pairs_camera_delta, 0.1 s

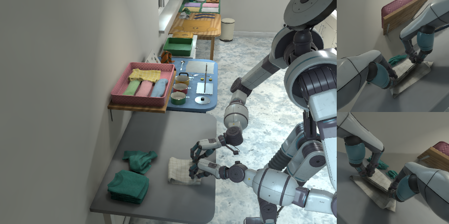R 150 263 1596, -53 74 41, -83 -38 -40, 0, tips 19 46 154, 30 62 155, 5 61 154. L 140 330 1500, -49 58 65, 77 63 1, 0, tips 19 -48 154, 31 -63 155, 6 -62 154. Base. Camera 1892, -1 -83 -56

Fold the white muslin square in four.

R: position x=+6 y=+4 z=+4 rotation rx=+0.1 ry=+0.0 rz=+0.0 thumb thumb_x=+6 thumb_y=+35 thumb_z=-14 index index_x=-2 index_y=-22 index_z=-10 middle middle_x=+2 middle_y=-11 middle_z=-6 | L: position x=+5 y=+6 z=+1 rotation rx=-0.4 ry=+0.1 rz=+0.1 thumb thumb_x=+5 thumb_y=-34 thumb_z=-15 index index_x=-3 index_y=+24 index_z=-11 middle middle_x=+1 middle_y=+9 middle_z=-5 | base forward=+0 left=+0 turn_left=+0.0
